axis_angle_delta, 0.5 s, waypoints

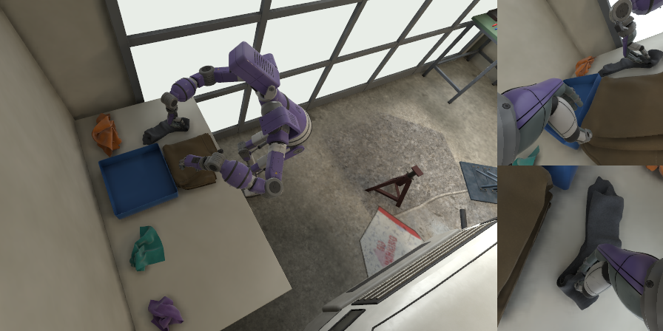R 540 -102 27, -68 -2 -73, 73 2 -68, 1, tips 15 42 122, 20 58 125, 4 58 124, -13 54 122. L 526 265 164, 15 -8 -99, -85 50 -17, 51, tips 15 -14 124, 21 -80 126, 4 -80 126, -12 -81 122. Base. Camera 562 938 1469, -22 -43 -87, -97 21 15

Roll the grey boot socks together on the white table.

right position: 1.3 0.9 0.1; rotation: -0.01 -0.45 -0.89 4.7; gripper: 0.0; thumb: 0.3 1.9 -0.8; index: 0.1 -1.2 -0.5; middle: 0.0 -0.5 -0.2; ring: 0.0 0.0 0.0
left position: 0.0 0.0 0.0; rotation: -0.39 -0.92 -0.06 0.2; gripper: 5.1; thumb: 0.0 0.0 0.0; index: 0.0 0.1 0.0; middle: 0.0 0.1 0.0; ring: 0.0 0.1 0.0
base: -0.1 0.0 0.0
